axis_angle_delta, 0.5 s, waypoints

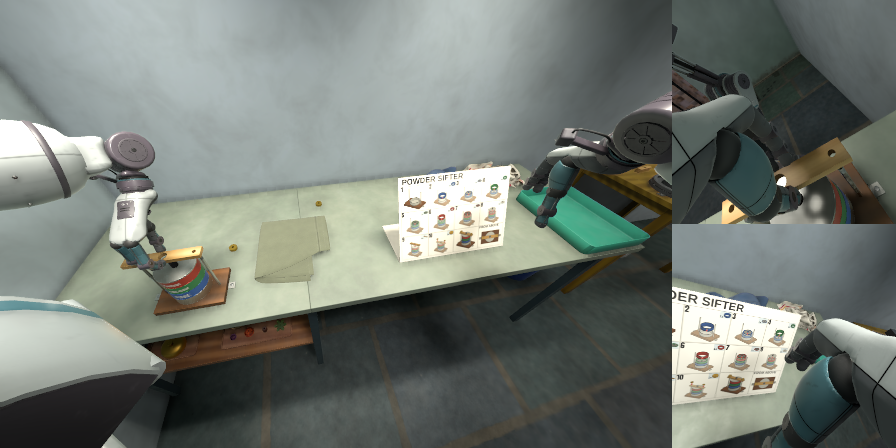R 750 -226 340, 0 0 -100, 100 0 0, 119, tips 21 -14 152, 30 130 154, 6 130 155. L 304 605 208, 1 1 -100, 81 59 1, 27, tips 22 -31 153, 30 -78 155, 5 -79 154. Base. Head 25 45. Camera 176 34 672, 65 30 -70, 42 -91 0

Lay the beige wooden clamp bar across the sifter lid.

right position: 0.1 0.0 0.0; thumb: 0.0 0.0 0.0
left position: 0.7 0.3 -1.3; rotation: 0.76 -0.33 -0.57 0.8; gripper: 1.2; thumb: 0.0 -1.5 -0.3; index: -0.1 1.0 -0.2; middle: 0.0 0.4 -0.1
base: 0.0 0.0 0.0
